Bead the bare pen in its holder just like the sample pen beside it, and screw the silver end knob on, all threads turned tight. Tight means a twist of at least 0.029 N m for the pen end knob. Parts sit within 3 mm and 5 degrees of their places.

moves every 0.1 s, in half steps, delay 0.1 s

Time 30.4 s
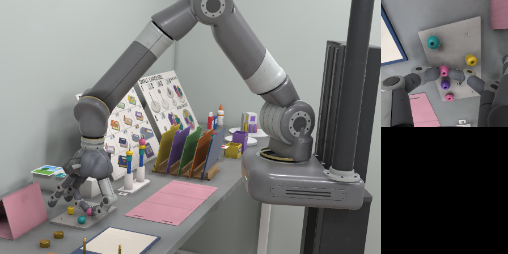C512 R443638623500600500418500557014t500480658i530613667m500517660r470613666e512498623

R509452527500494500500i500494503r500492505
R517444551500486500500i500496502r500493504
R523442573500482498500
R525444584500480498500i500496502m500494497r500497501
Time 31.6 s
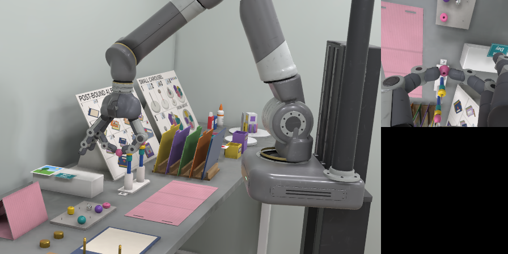C512 R457607669499600500403499523014t500480658i530600674m500518660r470600673e535481645

R521462573500484498500
R516472556502490500500
R510484532502496500500
hold
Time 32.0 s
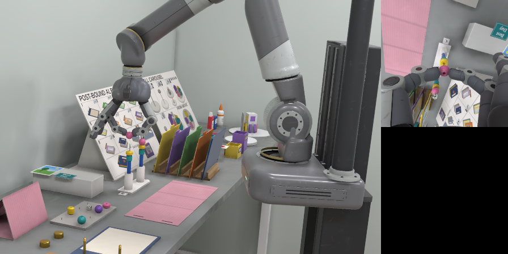C512 R462598685500600500401500511014t500480658i530600674m500518660r470600673e540480649

hold
R500500500
hold
R498506500
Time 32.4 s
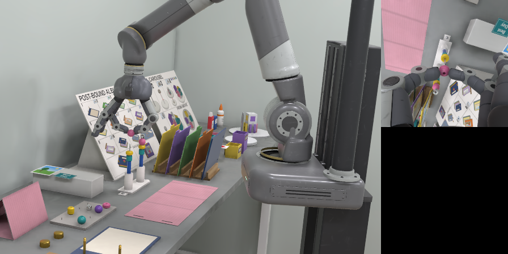C512 R462598686500600500401500510014t500480658i530600674m500518660r470600673e540480650

R498516499
R498522499
R498520500
R500516500
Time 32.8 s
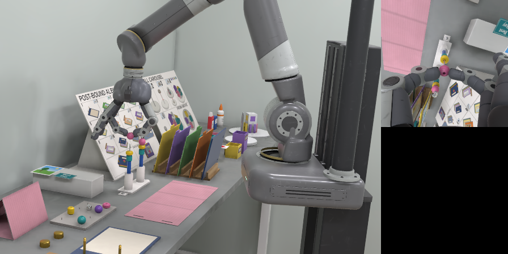C512 R462600686500600500401500510014t500480658i530600674m500518660r470600673e538481650

R500512500
R500512500
R502512500
R502516500
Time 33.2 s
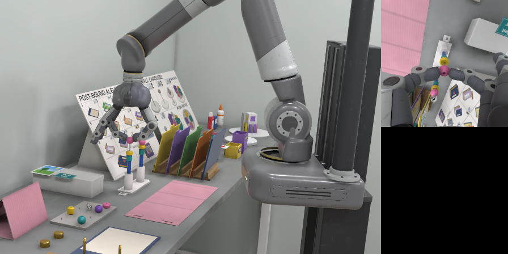C512 R462604686500600500401500511014t500480658i530600674m500518660r470600673e537481650

R500522500
R500522500
R500514500
hold
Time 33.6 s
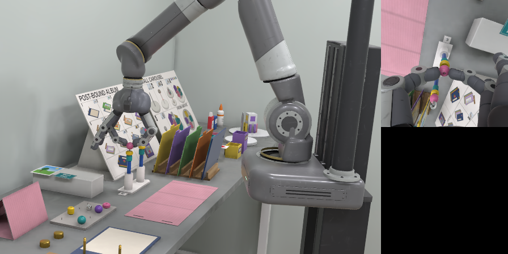C512 R462608686500600500401500511014t500480658i530600674m500518660r470600673e534482650

R500502500
R500502500
hold
hold
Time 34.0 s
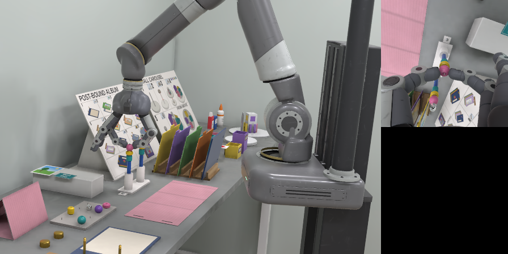C512 R462609686500600500401500511014t500480658i530600674m500518660r470600673e534482650

hold
Rt500501499m500497498
Rt500499500m500499500
Rt500498500m500502500
Rt500497500m500503500
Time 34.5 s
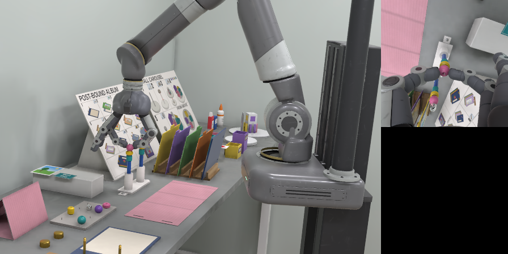C512 R462609686500600500401500511015t500479658i530600674m500517660r470600673e534482650

Rm500504500
Ri500508495r500508496
Ri500515491m500501500r500516490
Ri500518488r500518488
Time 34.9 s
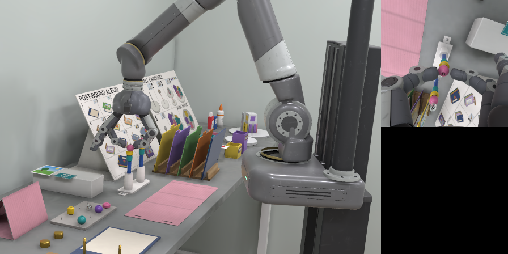C512 R462609686500600500401500511021t500477658i530604671m500521660r470605671e534482650

R500498500i500515489r500514490
Ri500510492r500509493
R500494500r500506496
R500490500i500503497
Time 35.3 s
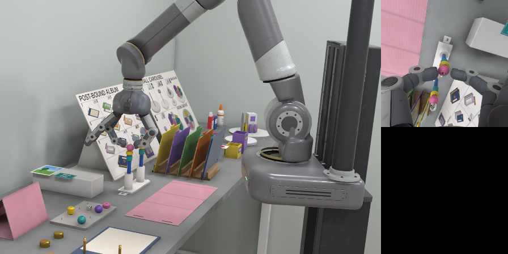C512 R462608686500600500401500511021t500477658i530622659m500521660r470621659e534482650

R498486490500496500500r500502498
R490482478500490500500r500501499
R480490455500470500500
R470510431500444500500i500501500
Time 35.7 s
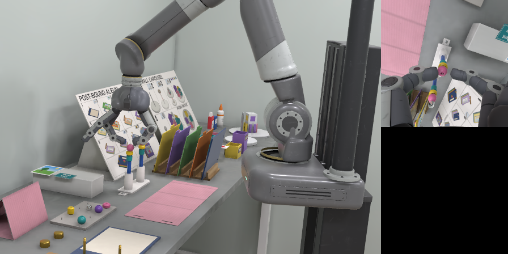C512 R460605683500600500400500504021t500477658i530624657m500521660r470624657e536481650

R465526418500428500500
R462532415500424500500
R464534416500422500500e465514482
R464536416500422500500
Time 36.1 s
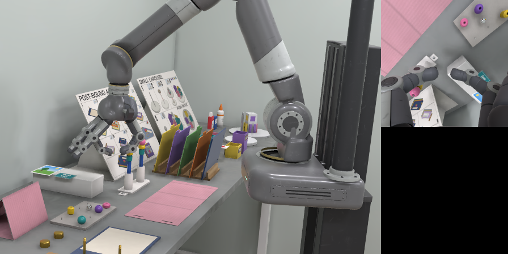C512 R453611665500600500413500451021t500477658i530625657m500521660r470625657e532483647

R464538416500424500500
R465538418498424500500
R465540420498424500500
R468544423499426502500
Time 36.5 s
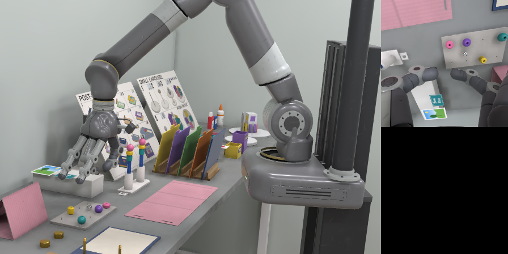C512 R445619646501600500456501410021t500477658i530625657m500521660r470625657e523487644

R474546438499438502500
R485544465500458500500
R494532485500478500500
R499514494
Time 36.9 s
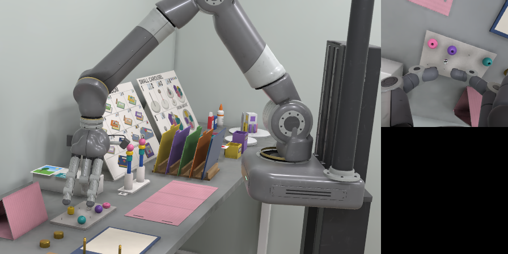C512 R441629635501600501495501400021t500477658i530625657m500521660r470625657e514493642

R500502500499500502500
hold
hold
R500512502
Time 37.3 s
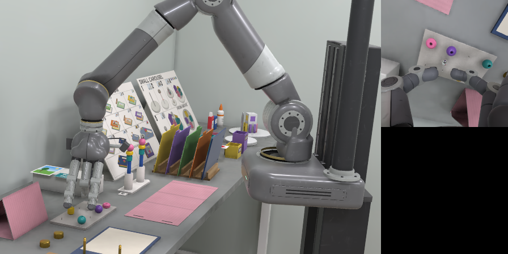C512 R440630635500600500497500400021t500477658i530625657m500521660r470625657e513494642

R502526501
R500536500
R500538500
R500530500
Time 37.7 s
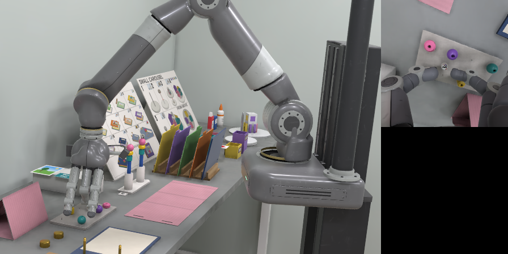C512 R440636635500600500496500400021t500477658i530625657m500521660r470625657e510496642

R502522500
R500512500
R500508500
hold
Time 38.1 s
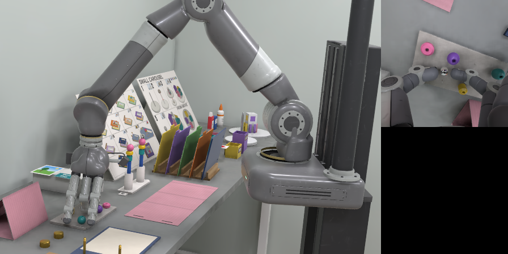C512 R440641635500600500496500400021t500477658i530625657m500521660r470625657e507498642

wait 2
Rt500505500m500495500
hold
Rt500505500m500495500
Rt500504500m500495500
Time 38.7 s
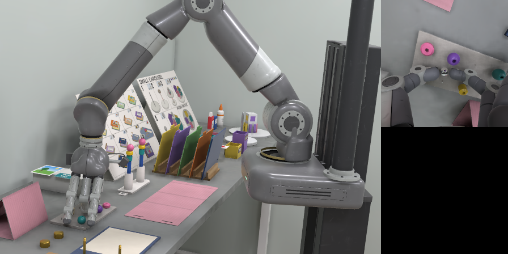C512 R440641635500600500496500400015t500480658i530625657m500518660r470625657e507499642

Rt500498500m500499500
Rt500500499i500499501m500497498r500498502
Rt500501498i500495505m500496497r500493506
Ri500491507r500493506
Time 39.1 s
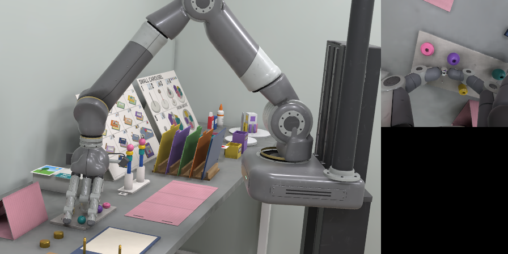C512 R440641635500600500496500400012t500480658i530625657m500516660r470624657e507499642

Rt500503499i500491507m500496499r500492506
Rt500503499i500492506r500492506
R500498500i500492505r500492506
R500494502i500492505m500496498r500492505
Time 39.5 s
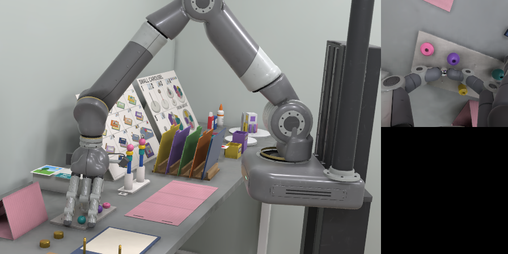C512 R440641635500600500497500400010t500481658i530615665m500515660r470617663e507499642

R503482505t500503499i500492505m500495498r500492505
R505466511500498500500i500492505r500492505
R511448526500492500500i500493504r500492505
R521436550500486500500r500492504
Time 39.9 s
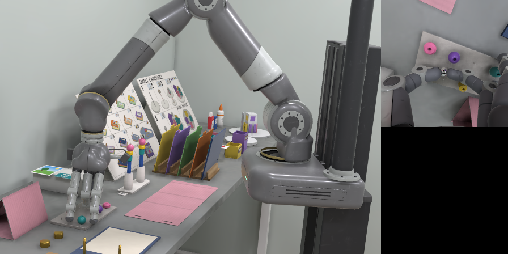C512 R441637636500600500497500400010t500481658i530605671m500514660r470608669e510496643

R530434569500480500500
R535438580501478498500
R534442584501478498500
R534446586500478498500
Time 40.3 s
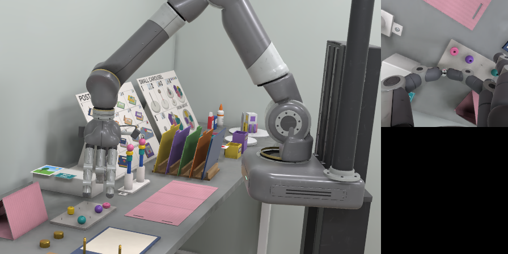C512 R447623650500600500511500401010t500481658i530601673m500514660r470600673e521488650

R537446588500478500500
R539444587500478500500
R536444584501480498500
R534446584501480498500
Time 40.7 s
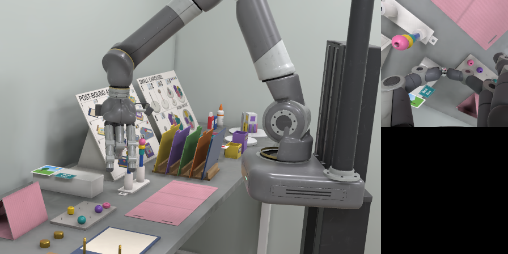C512 R455610669499600499528500404010t500481658i530601673m500514660r470600673e534483655

R529456573502482500500
R522466554500490500500
R512480532500496498500
R505492511
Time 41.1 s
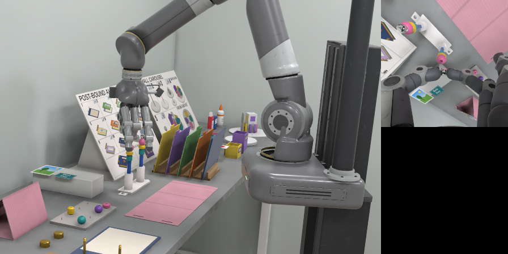C512 R461600685499600500540500408010t500481658i530601673m500514660r470600673e542480657

R500500502
R500500500502500500500
hold
hold
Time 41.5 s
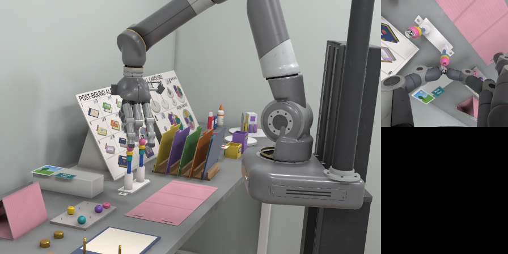C512 R462599686500600500541500409010t500481658i530601673m500514660r470600673e542480658

R500512500
R500522500
R500522500
R502518500
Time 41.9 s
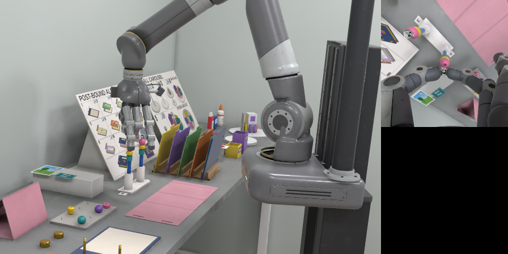C512 R462602686500600500541500409010t500481658i530601673m500514660r470600673e541480658

R502512500
R500508500
R498506500
R500504500
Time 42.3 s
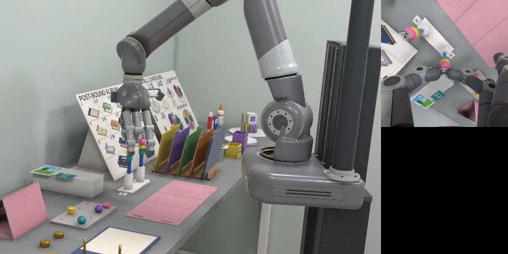C512 R462605686500600500541500409010t500481658i530601673m500514660r470600673e539481659

R500502500
R500502500500504500500
R500502500500520500500
R500502500500540500500
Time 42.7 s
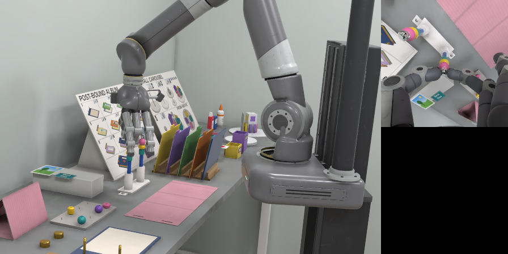C512 R462605686500600500539500408010t500481658i530601673m500514660r470600673e539481659

R500502498500566500500
R500502498500590500500
R500502500500600500500
R500502502500600500500
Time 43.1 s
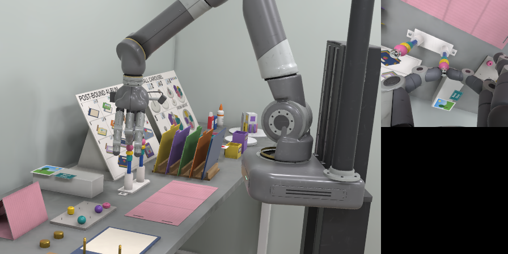C512 R462606686500600500492500400009t500482657i530601673m500514660r470600673e538481657

R500502502500600500500
R500502500500600500500
R500502500500600500500
R500502500500600500500
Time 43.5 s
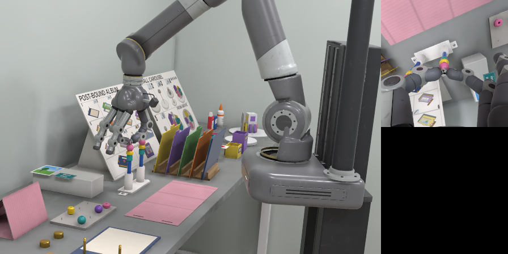C512 R462606687500600500424500435009t500482657i530601673m500514660r470600673e537481655

R500502500500602500500e494502483
R500502500500602500500
R500500500500600500500
R502502501500600500500
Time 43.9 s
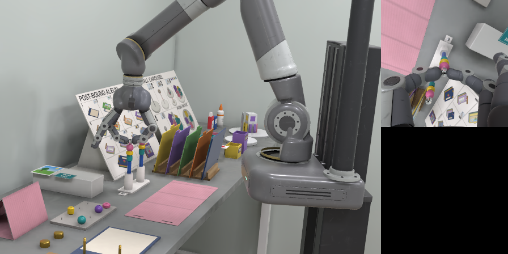C512 R462606687500600500400500507009t500482657i530601673m500514660r470600673e536482652

R502502500500600500500
R500500500500600500500
R500502500500600502500
R500502500500594502500
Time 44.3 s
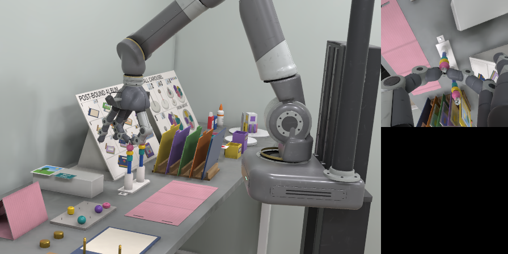C512 R462606687501600500433500575009t500482657i530601673m500514660r470600673e535482650

R502500500500558500500
hold
R500502500500502500500
hold
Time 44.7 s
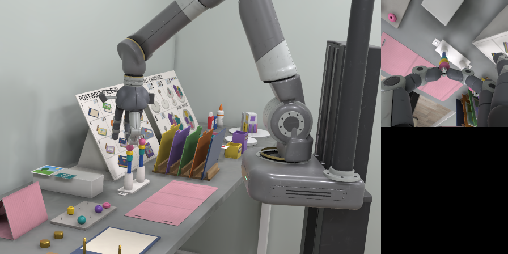C512 R462606687500600500473500596009t500482657i530601673m500514660r470600673e535482648

hold
Rt500502499m500496498
Rt500501500m500499500
Rt500499500m500501500
Rt500498500m500502500
Rt500497500m500502500
Rm500502500
Rt500498500
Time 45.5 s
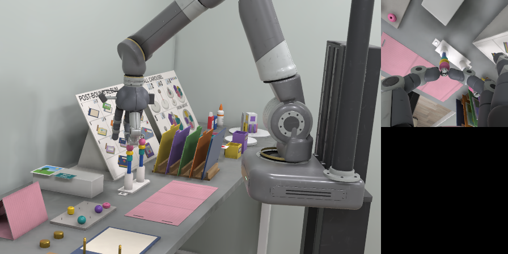C512 R462606687500600500473500596014t500479657i530601673m500517660r470600673e535482648

Rt500500501i500509495m500502500r500509495
R500498500500492500500i500515490r500514492
R500498500500456500500i500516489r500514491
R498498500500418500500i500514490r500512492
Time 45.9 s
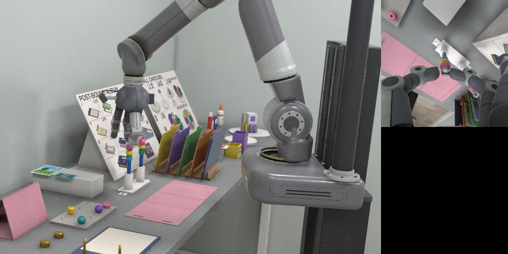C512 R462606687500600500466500594017t500479658i530611667m500519660r470610667e535482648

R498496500500402500500i500509493r500511492
R500496500500400500500i500505495
R500496498500398500500i500503497r500505496
R500498498500398500500
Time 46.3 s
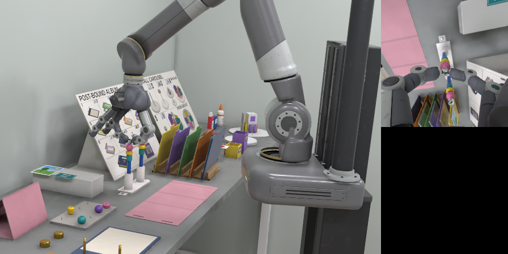C512 R462605687500600500411500546017t500479658i530622658m500519660r470623659e536481651

R500498500500400500500
R500498500500400500500
R500498498500398500500
R500498498500398500500
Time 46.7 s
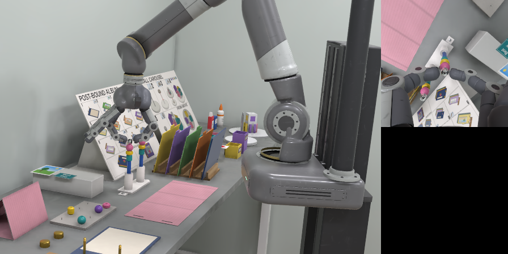C512 R462605686500600500405500470017t500479658i530625657m500519660r470625657e538481653

R500498500500400500500
R502500500500400500500
R502500500500400500500
R500500500500400500500
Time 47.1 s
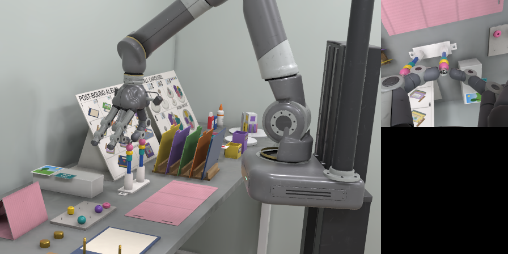C512 R462604686500600500454500411017t500479658i530625657m500519660r470625657e539481655

R500500500500400500500
R500500500500400500500
R502500500500412500500
R500500500500450500500
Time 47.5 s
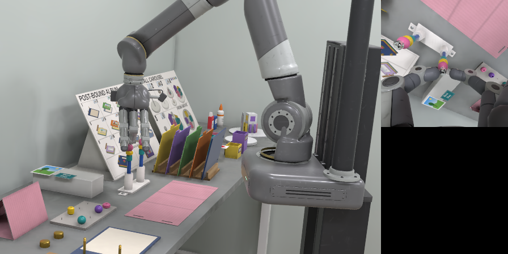C512 R462604686500600500528500404017t500479658i530625657m500519660r470625657e540481657

R500500500
hold
hold
Rt500505500m500495500
hold
